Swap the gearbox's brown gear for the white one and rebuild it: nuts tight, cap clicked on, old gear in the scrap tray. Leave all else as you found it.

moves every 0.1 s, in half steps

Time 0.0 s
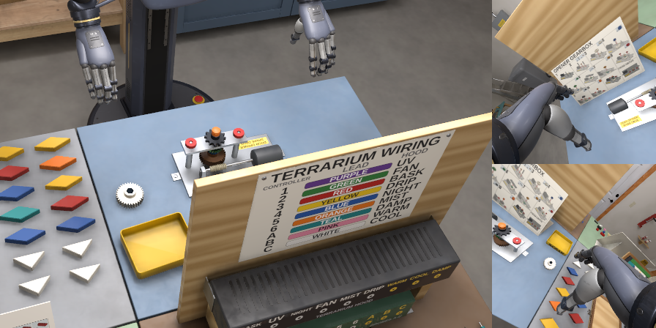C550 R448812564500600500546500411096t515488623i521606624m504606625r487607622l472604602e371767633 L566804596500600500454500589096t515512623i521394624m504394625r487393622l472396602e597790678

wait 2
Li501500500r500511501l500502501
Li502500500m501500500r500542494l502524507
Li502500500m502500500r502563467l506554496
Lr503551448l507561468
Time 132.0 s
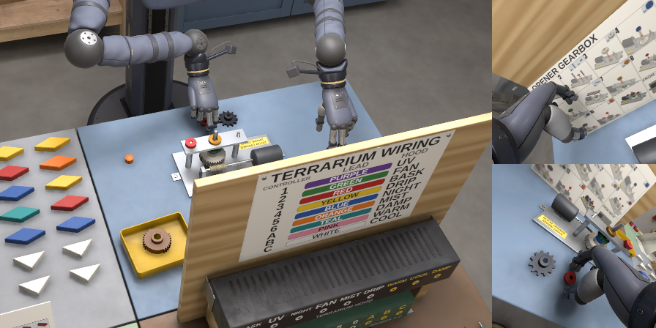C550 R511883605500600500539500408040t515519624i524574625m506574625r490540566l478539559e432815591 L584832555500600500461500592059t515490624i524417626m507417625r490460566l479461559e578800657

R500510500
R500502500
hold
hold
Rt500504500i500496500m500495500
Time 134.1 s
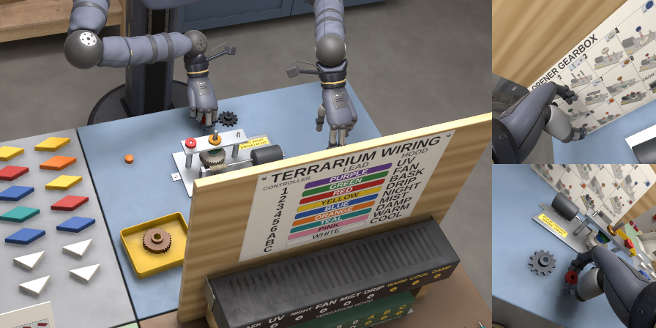C550 R511882605500600500539500408022t515526625i523563625m506563625r490540561l479540555e431815591 L584832555500600500461500592059t515490624i524417626m507417625r490460566l479461559e578800657

R511430488500504498500t500511497r500500497l500501498e499454496
R520410476500506500500
R534408458500506500500i500495499r500501497l500501498
R545418442500506500500
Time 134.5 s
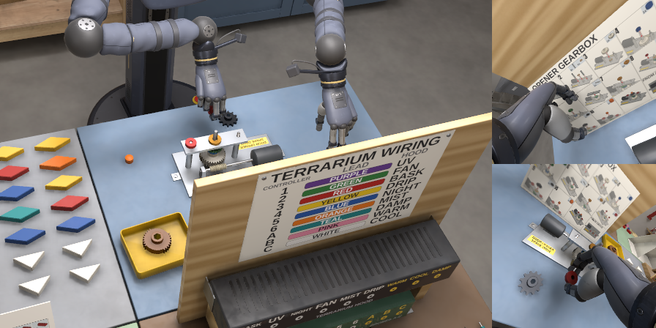C550 R517863598500600500535500406022t515526624i524563625m506563626r490541558l479541553e433806591 L584832556500600500461500592059t515490624i524417626m507417625r490460566l479461559e578800657

R554430432500506500500e526464502
R559446427500506500500r499501498l500501498e536470504
R559464425500506500500e542482505
R551486435500506500500e540498505
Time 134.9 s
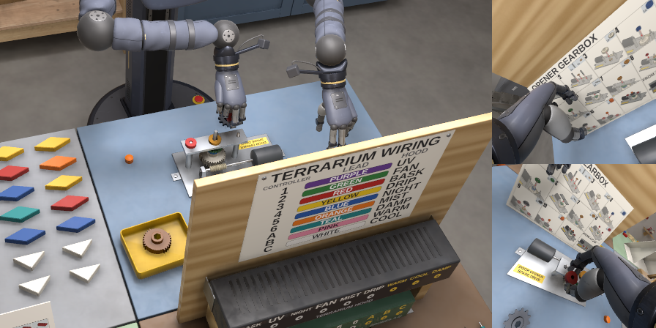C550 R528853584500600501531501405022t515526624i524563625m506563626r490542556l478542551e440799591 L584832555500600500461500592059t515490624i524417626m507417625r490460566l479461559e578800657

R535508454e532508503
R518518475498502498500e516510501
R506512489
hold
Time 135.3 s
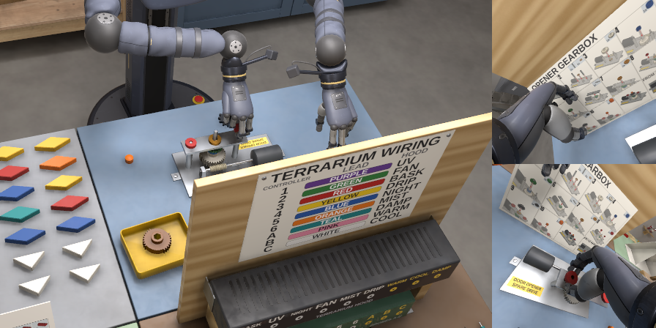C550 R533855577500600501529501404022t515526624i524563625m506563626r490542556l478542551e444801592 L584832555500600500461500592059t515490624i524417626m507417625r490460566l479461559e578800657

hold
R500500502
hold
hold
R498502500
